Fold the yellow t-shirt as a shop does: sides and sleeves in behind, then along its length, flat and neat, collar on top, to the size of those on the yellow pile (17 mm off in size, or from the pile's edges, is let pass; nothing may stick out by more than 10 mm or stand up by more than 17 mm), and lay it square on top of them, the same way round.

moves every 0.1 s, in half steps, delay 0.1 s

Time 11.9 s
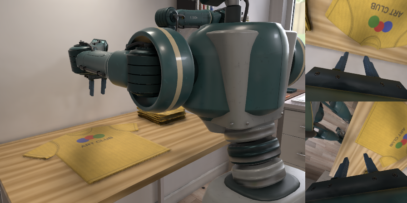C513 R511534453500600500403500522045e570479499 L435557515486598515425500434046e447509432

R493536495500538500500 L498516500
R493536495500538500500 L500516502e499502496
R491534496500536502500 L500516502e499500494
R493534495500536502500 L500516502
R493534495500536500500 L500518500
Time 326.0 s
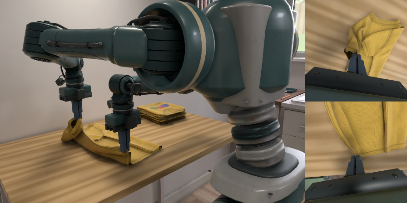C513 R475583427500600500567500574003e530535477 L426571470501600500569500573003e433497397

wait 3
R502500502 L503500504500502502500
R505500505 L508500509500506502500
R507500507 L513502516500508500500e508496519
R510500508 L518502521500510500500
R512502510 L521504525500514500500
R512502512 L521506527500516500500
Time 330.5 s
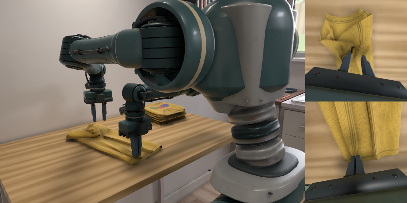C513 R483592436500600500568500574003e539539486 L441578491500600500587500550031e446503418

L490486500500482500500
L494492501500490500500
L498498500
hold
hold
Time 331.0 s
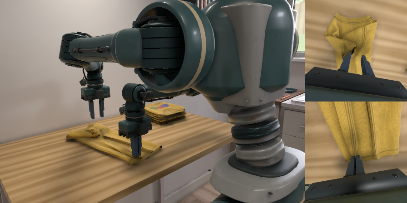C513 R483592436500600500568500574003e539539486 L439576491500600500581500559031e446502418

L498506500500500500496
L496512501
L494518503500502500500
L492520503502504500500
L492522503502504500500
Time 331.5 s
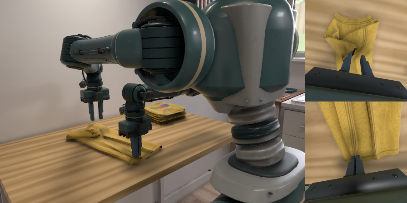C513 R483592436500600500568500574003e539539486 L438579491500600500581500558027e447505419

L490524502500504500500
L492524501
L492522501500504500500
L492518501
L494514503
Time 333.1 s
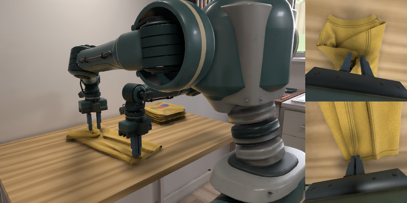C513 R483592436500600500567500574003e539539486 L435591492500600500584500555027e450512422

L500514500
L500510500
L498506500
hold
hold
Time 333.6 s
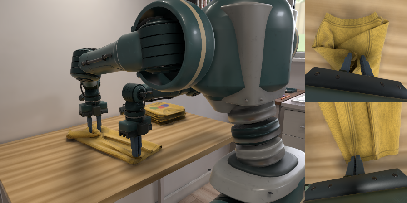C513 R483592436500600500568500574003e539539486 L435593492500600500584500555027e451514422

hold
L502500500500500500496
hold
L500500500500500500496
hold
L500500500500500500496
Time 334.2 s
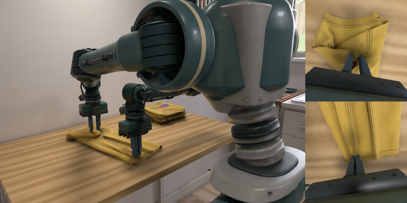C513 R483592436500600500568500574003e539539486 L435593492500600500584500555019e451514422

L500500500
L500500500500500500496
hold
L500500500500500500497
hold
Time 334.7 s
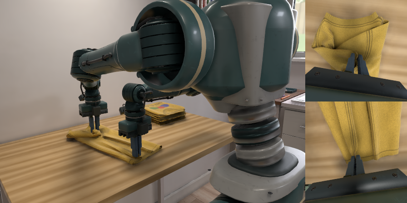C513 R483592436500600500568500574003e539539486 L435593492500600500584500555007e451514422

L500500500500500500497
hold
hold
hold
hold
L500500500500500500506
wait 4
L500496498
L500490498500498500500
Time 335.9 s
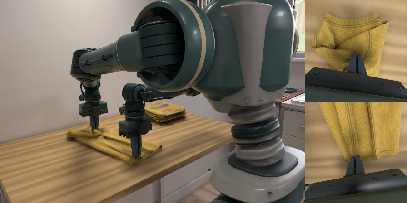C513 R483592436500600500568500574003e539539486 L435593492500600500584500555003e451513422

L498482498500496500500
L500478500498496500500
L500476500498496500500
L500476500500496500500
L500476498500496500500
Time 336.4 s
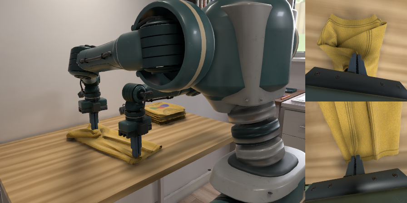C513 R483592436500600500568500574003e539539486 L435588492500600500582501558003e449510421

L500476498500496498500
L500480498
L500486498500498500500
L500492500
hold
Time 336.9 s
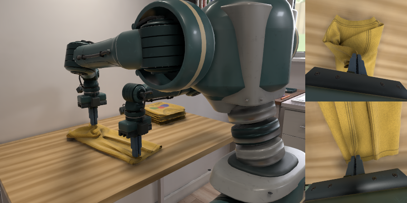C513 R483592436500600500567500574003e539539486 L435583491500600500580500560003e448508420

hold
hold
R500498498 L500496500
R498496498 L500490498500498500500
R497492496 L497482496500496500500
R497490496 L495478495500496500500
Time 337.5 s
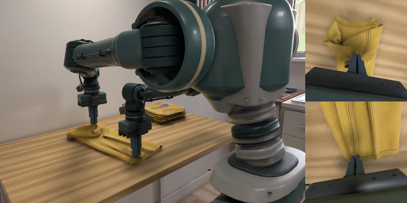C513 R483591436500600500567500574003e539539485 L435582491500600500580500560003e447506420

R495486495 L493474493500496500500e490480492
R493486495 L492472491500496500500e489474486
R493484493 L490468488500494500500
R492484491 L487466484500494500500
R490486490 L485468483500494498500
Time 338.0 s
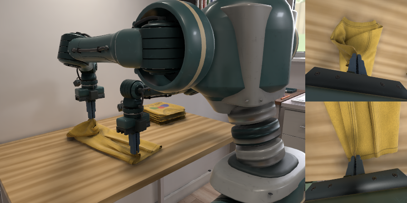C513 R482588434500600500567500574003e537538484 L433574489500600500577500564003e444501416

R490488490 L484470481500494500500
R490490488500500502500 L482472479500490500500
R490490488 L480474477500488500500
R487492486 L477474474500488500500
R487492486 L474474468500488500500
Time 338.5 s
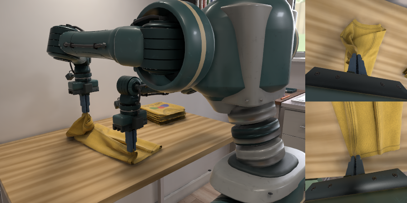C513 R479585431500600500568500574003e534536482 L428567483500600500572500570003e440497410

R485492484 L469476465500488500500
R485494484 L467478463500488500500e482484467
R485496484 L469486463500486498500e484486466
R487498484 L466492461500486498500e484490468
R485500483 L466500460500484500500
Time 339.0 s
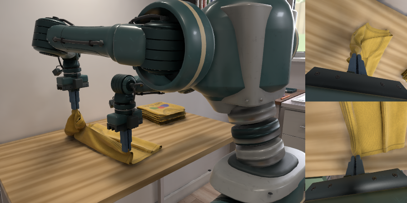C513 R475583427500600500568500574003e530535477 L420561474500600500563500577003e435493401

R485504483 L464506458500482500500
R485506483 L464514458500482500500
R485508483 L462520458500482500500
R485510483 L464524458500482500500
R487510484 L464526458500484500500
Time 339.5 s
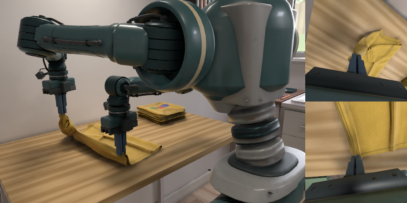C513 R471585422500600500567500574003e527534472 L410564463500600500550500586003e431495391

R487510486 L469526463500486500500
R490510488 L474526470500488500500e495504483
R492508491 L480520477500490500500e496504489
R495504495 L485514483e497504492
R497502496 L492508491500496500500
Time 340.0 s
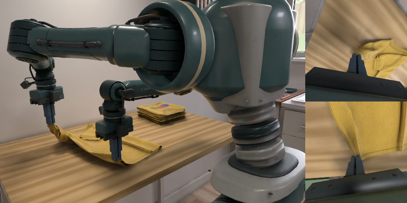C513 R468587419500600500567500574003e526534468 L404570455501600500540500591003e429497387

L498502498
hold
hold
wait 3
R500500502 L503496504500502500500
R503498504 L507492507500504500500
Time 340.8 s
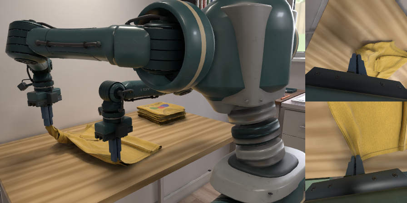C513 R468587419500600500567500574003e526535468 L403571455501600500540499592003e429497387

R505496503 L510488512500506500500
R505494505 L513486516498508502500
R505494507 L518482519498508502500
R505492507 L520480521500510500500
R507492507 L523480526500512500500
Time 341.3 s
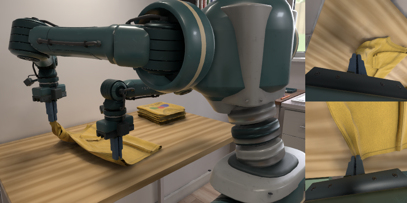C513 R470586420500600500567500574003e526534470 L407567459500600500546500589003e430495389

R508492509 L526480530500514500500
R510494510 L528482531500516500500
R510494510 L531484533500516500500
R510494510502502498500 L531488535500516500500
R510496512 L531490535500516500500
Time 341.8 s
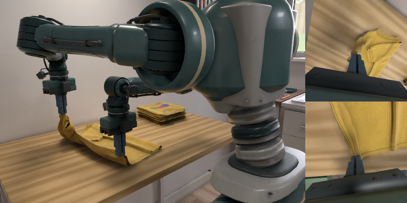C513 R472584423500600500568500574003e528534473 L414562467500600500558500581003e432494395

R510498512 L529494533500518500500
R510500510 L531498535500518500500e514496534
R510500508 L531504537500518500500e517498536
R510502510 L531508537500520500500
R510504512 L531514537500520500500
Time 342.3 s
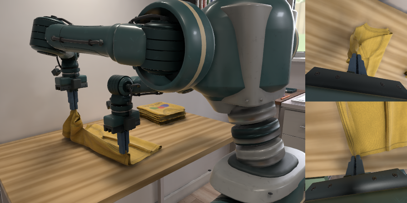C513 R475584426500600501568499573003e530535476 L422563476500600500571500571003e436494404

R510504510 L532516539500520500500
R510506510 L531518537500520500500
R510506510e514512510 L529522535500520500500
R510506510 L527522534500520502500
R508506511 L526524532500520502500
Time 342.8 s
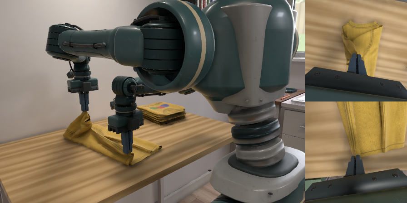C513 R477585429500600500568500573003e532537479 L430568486500600500582500557003e442498413

R508506509 L524526530500518500500
R507508507 L522528529500516500500
R507510507 L521532525500516500500
R508510509 L520532523500516500500
R507510507 L518534519500516500500
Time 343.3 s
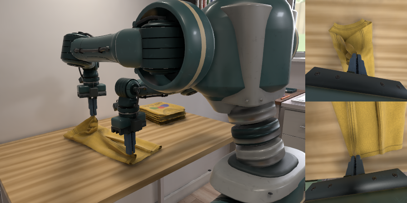C513 R479587431500600501568499573003e534538481 L436575493500600500590500543003e448504421

R505510505 L513534518500514500500
R505510503 L511534514500510500500
R503510504 L510530512500508500500
R503510504 L508528509
R503510504 L505524507
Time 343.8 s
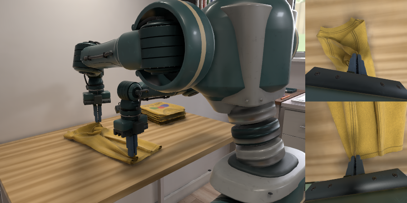C513 R480590432500600501568499573003e536539482 L439584496500600499594500535003e453510425

R503508504 L505522505502502500500
R502506502 L505518505502504500500
R500506500 L503516504
R500506500 L500512502
R500504500 L500508500
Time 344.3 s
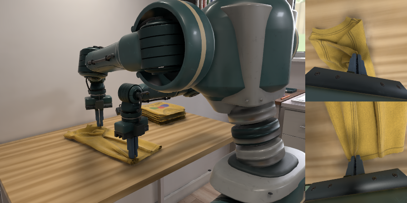C513 R481592432500600501568499573003e536539482 L440588497500600500594500534003e456513427

R500502500 L500506500500502500500
R500502500
hold
hold
hold
L500494502
